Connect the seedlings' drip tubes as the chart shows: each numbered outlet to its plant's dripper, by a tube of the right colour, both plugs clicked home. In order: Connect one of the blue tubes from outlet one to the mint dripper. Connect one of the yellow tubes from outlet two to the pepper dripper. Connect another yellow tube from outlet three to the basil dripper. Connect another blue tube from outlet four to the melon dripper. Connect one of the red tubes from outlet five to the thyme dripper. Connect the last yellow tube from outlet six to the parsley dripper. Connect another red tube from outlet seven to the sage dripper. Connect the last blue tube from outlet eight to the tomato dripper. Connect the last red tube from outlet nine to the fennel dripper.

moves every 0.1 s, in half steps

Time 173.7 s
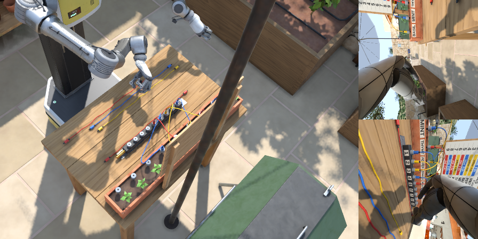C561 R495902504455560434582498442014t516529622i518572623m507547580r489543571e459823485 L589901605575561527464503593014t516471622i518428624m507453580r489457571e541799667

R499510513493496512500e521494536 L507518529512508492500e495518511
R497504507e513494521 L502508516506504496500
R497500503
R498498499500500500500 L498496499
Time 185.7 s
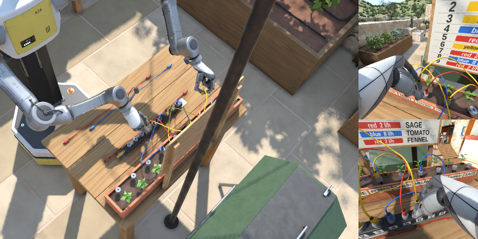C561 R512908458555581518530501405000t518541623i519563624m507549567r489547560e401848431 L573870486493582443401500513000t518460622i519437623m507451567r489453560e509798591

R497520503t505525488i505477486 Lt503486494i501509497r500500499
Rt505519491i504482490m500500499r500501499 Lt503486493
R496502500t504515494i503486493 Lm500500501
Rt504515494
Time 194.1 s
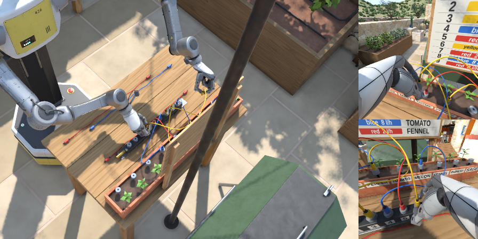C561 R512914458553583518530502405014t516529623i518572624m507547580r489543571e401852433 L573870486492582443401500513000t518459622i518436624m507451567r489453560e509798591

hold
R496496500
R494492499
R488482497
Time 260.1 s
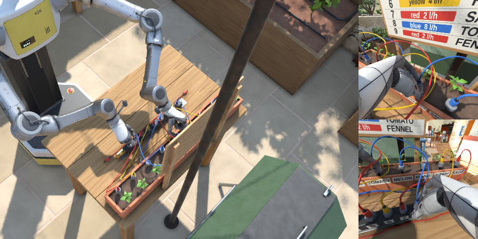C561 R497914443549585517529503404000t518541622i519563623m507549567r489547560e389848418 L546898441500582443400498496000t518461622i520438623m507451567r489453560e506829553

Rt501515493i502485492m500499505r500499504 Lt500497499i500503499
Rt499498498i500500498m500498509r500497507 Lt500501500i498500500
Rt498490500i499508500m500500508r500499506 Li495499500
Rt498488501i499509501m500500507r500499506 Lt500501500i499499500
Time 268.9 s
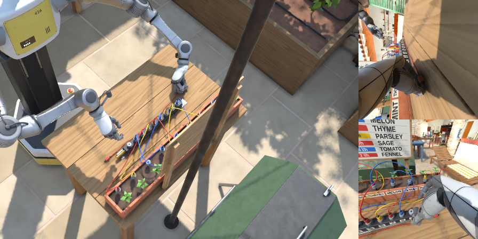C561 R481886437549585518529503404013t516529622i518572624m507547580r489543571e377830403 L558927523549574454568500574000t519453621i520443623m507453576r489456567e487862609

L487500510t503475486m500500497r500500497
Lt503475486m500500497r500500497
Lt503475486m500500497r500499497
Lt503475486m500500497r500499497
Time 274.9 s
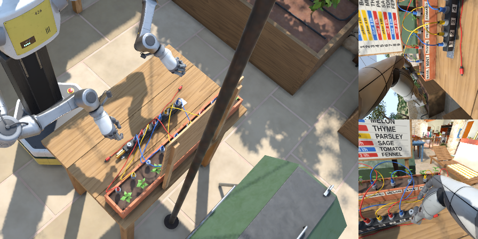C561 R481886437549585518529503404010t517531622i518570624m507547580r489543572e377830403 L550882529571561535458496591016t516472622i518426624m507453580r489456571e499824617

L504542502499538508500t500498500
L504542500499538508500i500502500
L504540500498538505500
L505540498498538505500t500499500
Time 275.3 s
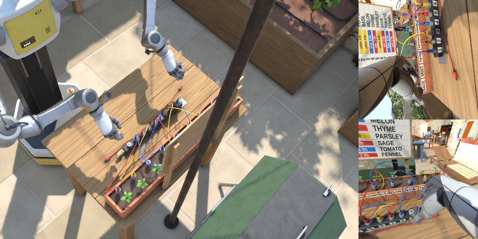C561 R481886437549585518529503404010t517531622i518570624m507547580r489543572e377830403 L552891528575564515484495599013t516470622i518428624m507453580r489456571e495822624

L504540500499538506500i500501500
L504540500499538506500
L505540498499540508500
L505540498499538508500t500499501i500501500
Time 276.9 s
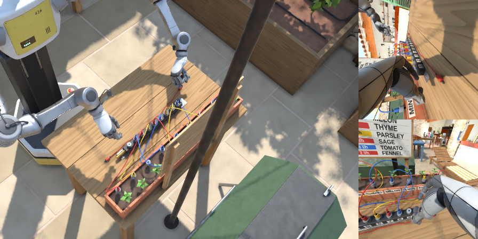C561 R479885437544589515531501405010t517531622i518570624m507547580r489543572e378828403 L556911524555574460560499580011t516469623i518430624m507453580r489456571e495833620

R481482504489496519500 L490488502500468496500
R479482504490496522500 L491494500499464493500
R476480505489496524500 L491498500499462493500
R476480505488494523500e525456507 L492498499501462494500
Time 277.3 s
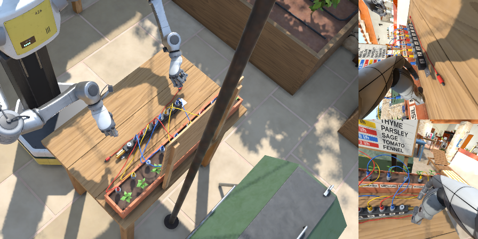C561 R474882438528595509534499406010t517531622i518570624m507547580r489543572e381821403 L556910525566571477536497593011t516469623i518430624m507453580r489456571e493833625

R478482506488494523500 L492496499501462494500
R479482504488496523500 L492498499500464491500
R479488502487496525500 L490500498500464491500e506506487
R483496499486494527500 L492498499501464494500e508508482
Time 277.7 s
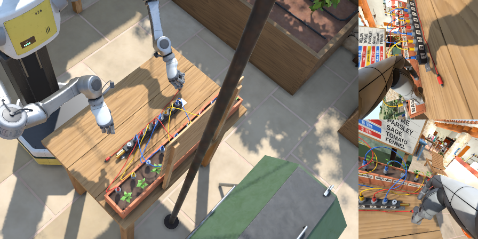C561 R470879438511599500538496408010t517531622i518570624m507547580r489543572e386813405 L555910525574568497509496600011t516469623i518430624m507453580r489456571e493833624

R489510491485494528500 L495496498501466494500e507516479
R494522484484494530500 L492500499501468494500
R498532479484492532500 L493500497501470494500
R497536477484492532500 L495500498502470495500
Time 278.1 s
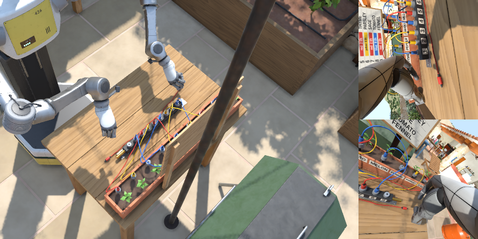C561 R468885434488599488544495410010t517531622i518570624m507547580r489543572e393810410 L554910526575565514485496599011t516469623i518430624m507453580r489456571e494837621

R497538477484494532500 L495498498502470495500
R497538477482494531500e543508536 L495498498501470494500
R499540478482492531500e542512538 L495498498501468494500
R499540478482492531500e541516540 L495498498500468496500e504532460
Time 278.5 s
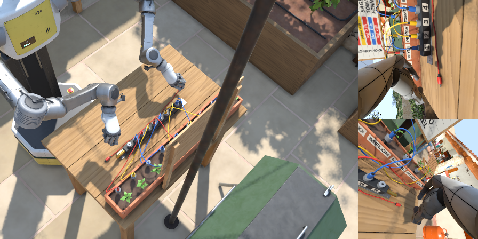C561 R467894428465590475550495414010t517531622i518570624m507547580r489543572e402812417 L554910526571562532462497592011t516469623i518430624m507453580r489456571e494844615

R496540479484492532500 L495498496501470494500
R496540479482492531500 L495498496502470495500
R494542478482492531500 L495500498502470495500
R497540477483492529500 L496498498501470494500
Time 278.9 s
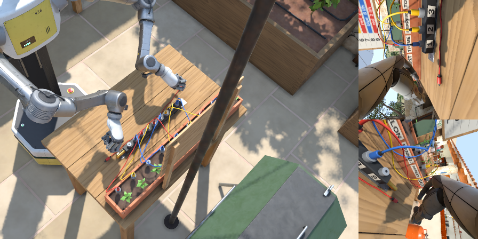C561 R466903423446575461556497417010t517531622i518570624m507547580r489543572e409817426 L553910527565560547442498581011t516469623i518430624m507453580r489456571e495850607

R497540477483492529500 L497500497501470494500
R496538481483494528500 L497498497502472496500
R496530485488494521500 L496498498502478496500
R496518489492496514500 L496498498502486496500
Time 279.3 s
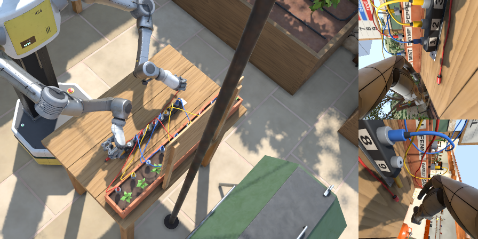C561 R466909418435559452559500420010t517531622i518570624m507547580r489543572e414826435 L553910527557558559428500569011t516469623i518430624m507453580r489456571e494856600

R495508496
L496498498500498500500
R497498501500498500500
hold
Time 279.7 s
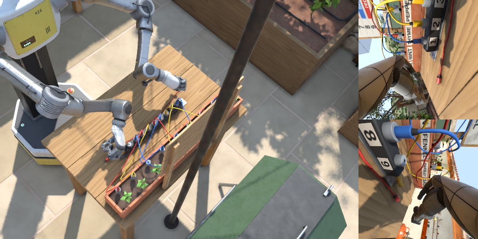C561 R465910418434557451560500420010t517531622i518570624m507547580r489543572e415828437 L553910527556558560427500568011t516469623i518430624m507453580r489456571e494857598

hold
R497508501501504498500 L497506501
R497520501501510498500 L499518502500502500500e501504494
R499536502500516500500 L499536502500504500500e498508495
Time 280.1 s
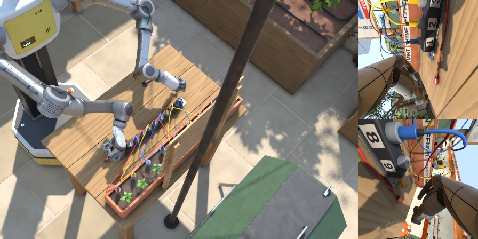C561 R466913418432558454556500417010t517531622i518570624m507547580r489543572e415830439 L553913527556558559427500569011t516469623i518430624m507453580r489456571e494858598

R499548502500520500500 L501546503500504500500
R499548502498516499500 L499550502500504500500
R497546501498510499500 L499546502
R497536501 L496536500
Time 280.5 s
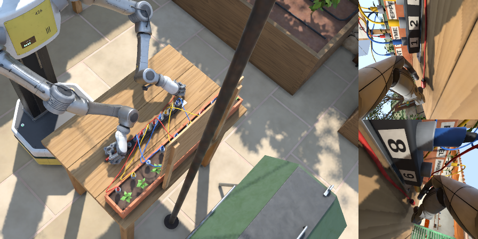C561 R466924419427557462546500411010t517531622i518570624m507547580r489543572e416843450 L553924527557558559429500570011t516469623i518430624m507453580r489456571e491862597

R496526500501500498500 L496524500
R496516500e493534521 L497514501
R496508500e494530515 L498506499
hold
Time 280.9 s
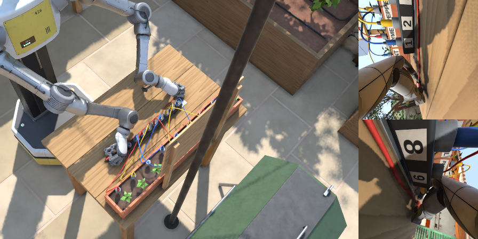C561 R466927419427558462546500411011t517531622i518570623m507547580r489543572e415849454 L553927527557558558429500570011t516469623i518430623m507453580r489456571e490864596

hold
R496502500500500500500t500501500i500499500 Lt500497500i500501501
Rt501505500i501496500 Lt501494500i501504501
hold
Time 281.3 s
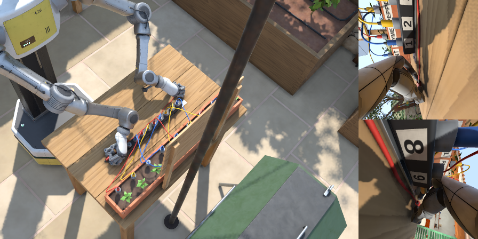C561 R466927419428557462546499411008t517533622i518569624m507547580r489543572e415849454 L553927527558558558429500570007t517466623i518431624m507453580r489456571e490864595

Rt501505500i501495500 L497504501t501494500i501506500
Rt501505500 Lt501494499i501506499
Rt501505500i501495500 Lt501494499i501507499
Rt501505500i501495500 Lt501494499i501507499
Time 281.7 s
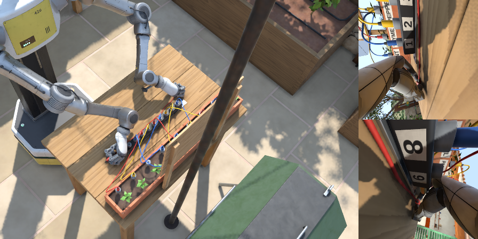C561 R466927419428558462546499411003t517538623i518567624m507547580r489543572e415849454 L553927527558558558429500570002t518461623i518434625m507453580r489456571e490864595

Rt501505500i501494500 Lt500495498i501506497
Rt500505498i501494497m500500499r500500499 Lt501485493i503516491m500500498r500500498
Rt501516493i503483491m500500497r500500497 Lt503475487i506525484m500500496r500500497
Rt503525487i506475484m500500496 Lt503472486i505525484r500500497
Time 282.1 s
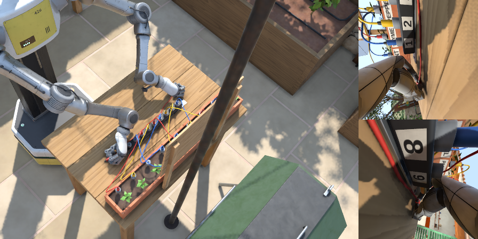C561 R466927419428557462546499411000t518540621i518565623m507547578r489543570e415849454 L553927527557558558429500570000t518461622i519437622m507453577r489456569e490864595

Rt503527487i506475484r500500497 L497504501t503472486i505524486m500500497r500500497
Rt503525488i506474483m500500497r500500497 Lt503472486m500500497r500500497
Rt503525488m500500497r500500497 Lt503472486m500500497r500500497
Rt503525488m500500497r500500497 Lt503472486m500500497r500499497
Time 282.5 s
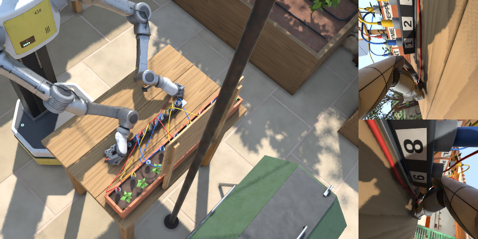C561 R466927419428558462546499411000t518541621i519565623m507547574r489543566e415849454 L553927527557558558429500570000t518460622i519437623m507453573r489456565e490864595

Rt503525488m500500497r500501497 Lt503472486m500500497r500499497
Rt503525488m500500497r500501497 Lt503472486m500500497r500499497
Rt503525488m500500497r500501497 Lt504472486m500500497
Rt502525488m500500497 Lt504472486m500499498r500499498
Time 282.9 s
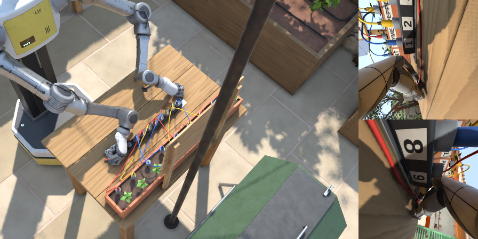C561 R466927419428558462546499411000t518541621i518565623m507547570r489545562e415849454 L553927527557558558429500570000t518460622i519437623m507453569r489455562e490864595

R496496500t502525488m500501498r500501498 L497498501t504472486m500499498
R497488501t502525488m500501498 L498490499t504472486m500498499r500499499
R497478501t502523490i505475485m500501499r500502499 L496478498t504472485
R497468503t501518493i504480489m500501498r500501499 L495468498t503474486i504522487r500499499
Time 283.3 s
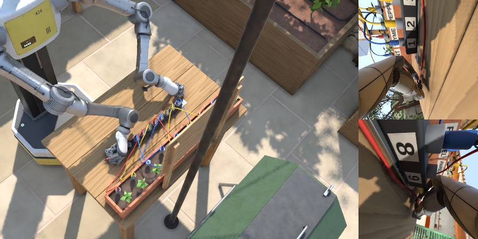C561 R466924419428558462546500411000t518541621i519565624m507548568r489546560e415847451 L553924527557558558429500570000t518460622i519437623m507451568r489454560e491863596

R497464503t500512496i503485493m500501498r500501498 L493464497t502479490i503518491m500500499
R498466504t500511496r500501499 L495464498t502485493i502512495m500500498r499499498e512484499
R497478501t500510496i502486493 L498476499t502487494i500511495m500500499r500499499
Rt500510496m500500501 Lt502487494
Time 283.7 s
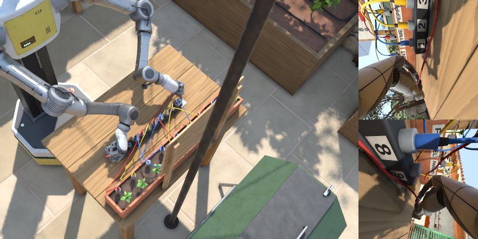C561 R467919419428558462546500411000t518541621i519565624m507549566r489547559e415842447 L553919526557558558429500570000t518460622i520436623m507451566r489453559e493860597

Rt500510496r500500501 Lt502487494r500500501
Rt500510496i502487493
Rt500511496
Rt500511496
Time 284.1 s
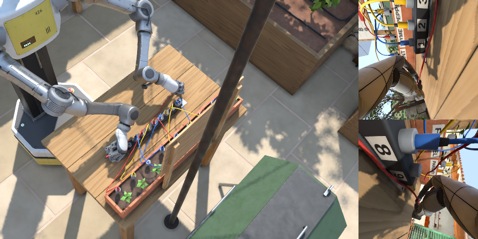C561 R467919419427557462546500411000t518541621i519565624m507549567r489547560e415842447 L553919526557558558429500570000t518460622i519436623m507451567r489453560e493860597

R496498500t500511496
R495498502t500511496
Rt500511496
Rt500511496 Li501510496m500500501
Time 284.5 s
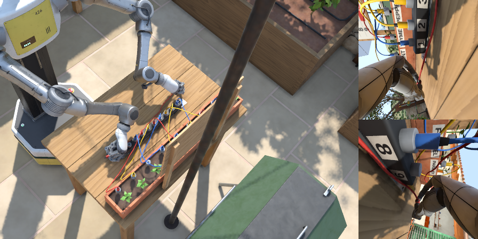C561 R466919420427557462546500411000t518541621i519565624m507549567r489547560e415842447 L553919526557558558429500570000t518460622i519436623m507451567r489453560e493860597

Rt500511496
Rt500511496
Rt500511496
R496494500502500496500t500511496 L496492498497500501500
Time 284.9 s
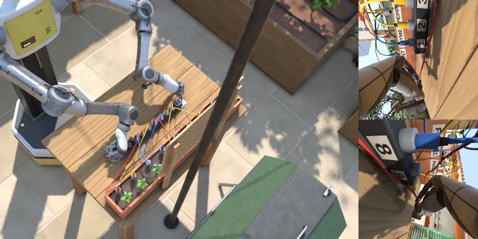C561 R466919420428558462546500411000t518541621i519565624m507549567r489547560e415842447 L553919526557558558429500570000t518460622i519436623m507451568r489453560e493860597

R494484499503502493500t500511496 L496484498492498503500
R492470499506502485500t500511496 L495470498486494507500
R492456499511502476500t500512496i502486492 L493454497478492510500
R492446499513504471500t501515495i503483491 L493444495472490514500
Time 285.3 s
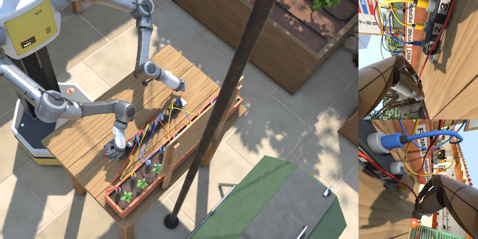C561 R466912420436569466545499411000t518541621i518565624m507549567r489547560e412836436 L552912525551569552426504567000t518460622i519436623m507451568r489453560e493858600

R492440499514506469500t501518493i504480489 L493440495469488515500
R492440499516506468500t502520491i505478487 L495438498469488515500e507472523
R492440499516506468500t502523489i505476484 L495440498467488516500
R489438500515506467500t502525488i505474483 L493438495467488516500t502485493i502512495
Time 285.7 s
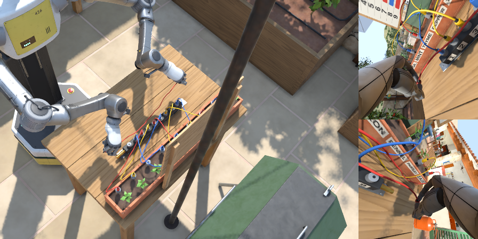C561 R465900420454586477542498409000t518541621i519565624m507549567r489547560e402826421 L550900524537585537419510558000t518460622i519436623m507451568r489453560e494852606

R489438500515504467500t502525488 L493438495469488517500t503486494i502510496
R490440498515504467500t502525488 L493440495469488517500
R490444498516506468500t502525488i505473482 L495442498467488516500
R493448495516504468500t502525488 L500444489468488514500e503480512
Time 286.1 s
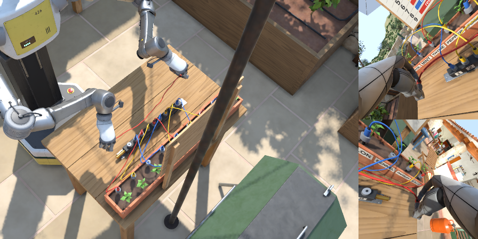C561 R465888420477597489538498408000t518541621i519565624m507549567r489547560e390821409 L549888522524596517413513547000t518460622i519436623m507451568r489453560e494848612

R500452491515504467500t502525488 L511446476469488515500e510482498
R506460485515504467500t502525488 L524450460469490517500e512496477
R513468480516504468500t502525488 L537454446467490516500
R519472476515504467500t502525488 L543456438467488516500
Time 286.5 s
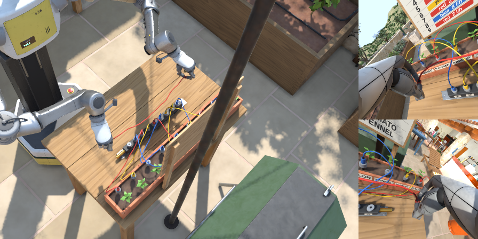C561 R469880417502600500535500407000t518541622i519565624m507549567r489547560e379820402 L555878511511599494408512536000t518460622i519436624m507451568r489453560e496846608

R519476476515506467500t502525488 L544458436468488514500t503484493i502513494
R519476476515504465500t502525488 L544458436468488514500t503481491i502516492
R519476478515504465500t502525488 L546458435468488514500t503478489i503518490
R518478479513504466500t502525488e465516489 L542460435468488514500t504476488i504521489
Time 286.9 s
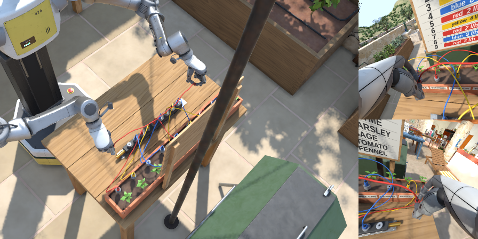C561 R475875413526596511532502405000t518541622i519565624m507549567r489547560e370823399 L565869496500596471404508526000t518459622i522436623m507451568r489453560e500848596

R520484485512504468500t502525488 L534466434468488512500t504473486i504523487
R521504503513504471500t502525488 L515476437474490510500t505473485i501525485
R523530528511502476500t502525488 L490490439479492508500t505473485
R525552548506502481500t502525488 L468502440482494505500t504474486i504522487e493524457
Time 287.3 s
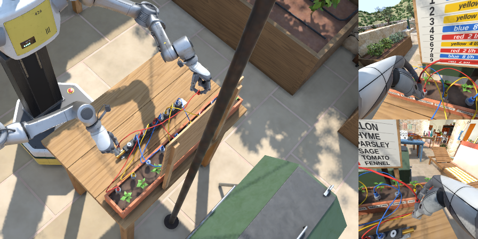C561 R481878416544588518531504405000t518541622i519565624m507549567r489547560e367831399 L567866481495588454402503518000t518460622i519437623m507451568r489453560e500851584

R526568564505502485500t502525488 L451510439485494504500t504479490i503517492m500500499e488528462
R528576571506502487500t502525488 L442514439487496505500t503485493i502512495m500500498r500500499
R526578570506502487500t502525488e529572543 L441516441489496506500i502511495m500500499
R522572560505502489500t502525488e523562541 L448514449491496505500t503486494i502510496
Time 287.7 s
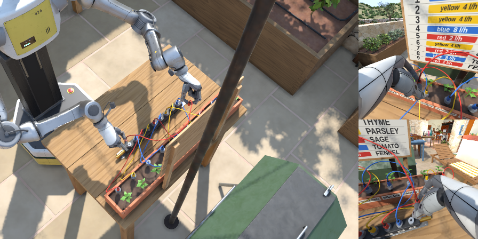C561 R488894430552583520530505405000t518541622i519565624m507549567r489547560e372846407 L555869468493583445401501514000t518460622i519436623m507451566r489453559e497858576

R515566546503500493500t502525488e516554538 L460510462493498501500m500500501r500500501
R509558530501500494500t502525488e509544530 L473504477496500500500
R502550514t502525488 L487500490497500501500
R497538501t502523490i505475484
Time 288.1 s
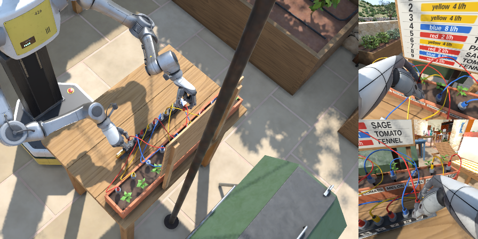C561 R490907436555581521530505405000t518541622i519565624m507549567r489547560e374856413 L551870463492582443401500513000t518459622i519436624m507451567r489453560e495861573

R496526500t501517493i504480488m500500499r500500499
R496514500t501512496i503485492
Rt500510497i503487493
R498498499t500510497
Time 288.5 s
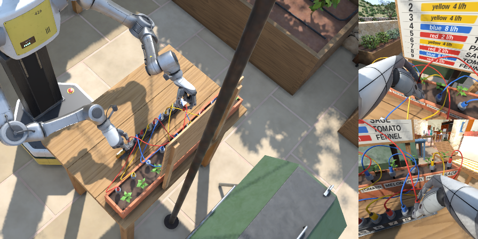C561 R490910436555581521530505405000t518541622i520565624m507549566r489547559e374858415 L551870463492582443401500513000t518459622i519436624m507451567r489453560e495861573

Rt500510496m500500501r500500501
Rt500510496
Rt500510496
Rt500510497
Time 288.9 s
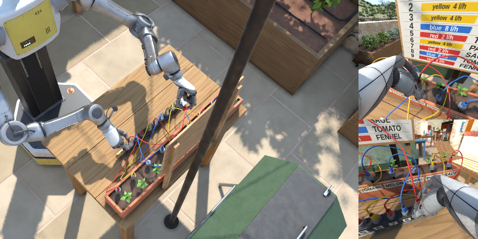C561 R490909436555581521530505405000t518541622i520565624m507549567r489547560e374858415 L551870463492582443401500513000t518459622i519436624m507451567r489453560e495861573

Rt500510497
R498498499t500510496
Rt500511496
Rt501510496
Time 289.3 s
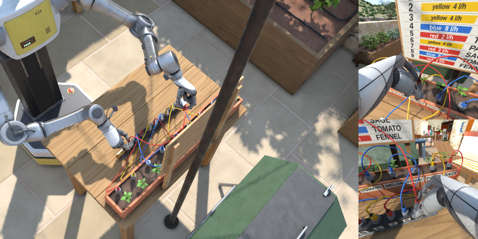C561 R490909436555581521530505405000t518541622i520565624m507549567r489547560e374858415 L551870463492582443401500513000t518459622i519436624m507451567r489453560e495861573

Rt501510497
Rt501510497
R497500501502500501500t501510497
R498504499504500502500t501510496
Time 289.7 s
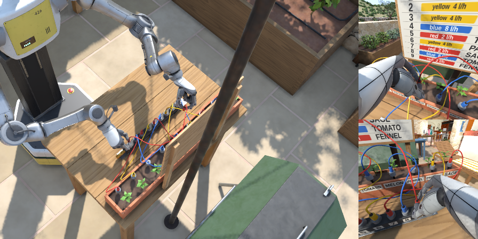C561 R490910436554581522530506405000t518541622i520565624m507549567r489547560e374858415 L551870463492582443401500513000t518459622i519436624m507451567r489453560e495861573

R498508499t501511496
R497508501
R497506501
R497506501
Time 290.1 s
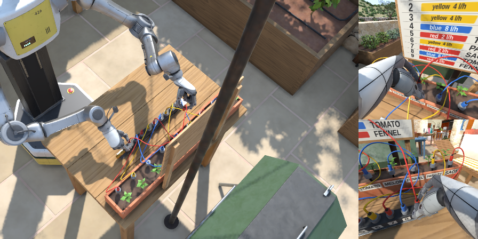C561 R490912436554581522530506405000t518541622i520564623m507549567r489547560e374859415 L551870463492582443401500513000t518459622i519436624m507451567r489453560e495861573

hold
Rt501512496i501486493
Rt501515494i502483491
R497502501t502518493i503481489
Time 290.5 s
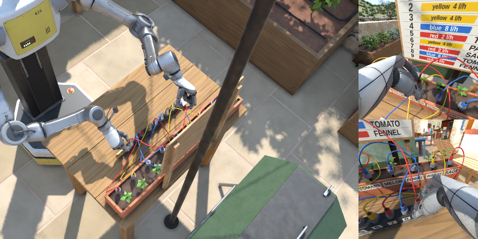C561 R490912435554581522530506405000t518541622i519564623m507549567r489547560e374859415 L551870463492582443401500513000t518459622i519436624m507451567r489453560e495861573

Rt502520491i504479487
Rt503524488i505475484
R498502499t503525488i502474483
R500506500t503525488
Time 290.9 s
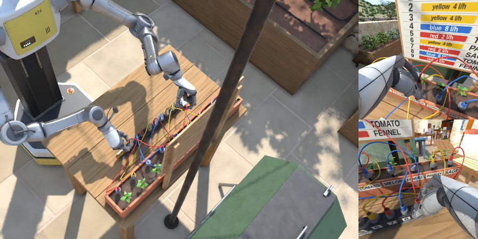C561 R490912435554581522530506405000t518541622i519564623m507549567r489547560e374859415 L551870463492582443401500513000t518459622i519436624m507451567r489453560e495861573

R499510502503500499500t503525488
R497512501t503526488e503502503
R499514502500500500500t504526488
R499516502t504526488
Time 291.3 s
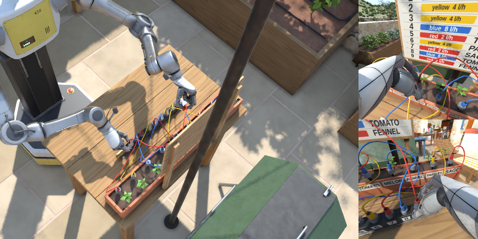C561 R490913435555581522530506405000t518541621i520564623m507549567r489547560e374859416 L551870464492582443401500513000t518459622i519436624m507451567r489453560e495861572

R499516502t504526488i505475484
R499518502t504526488
Rt504526488
Rt503526487
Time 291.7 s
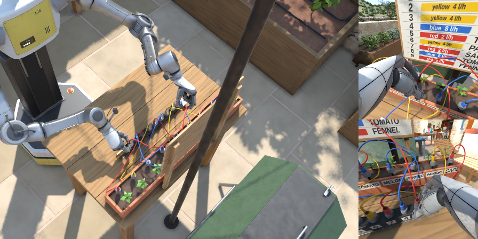C561 R490914435555581522530506405000t518540621i519564622m507549567r489547560e374860416 L551870463492582443401500513000t518459622i519436624m507451567r489453560e495861572

Rt503526487
Rt503526487
Rt503526487
Rt503526487 Lt504486493i501510496
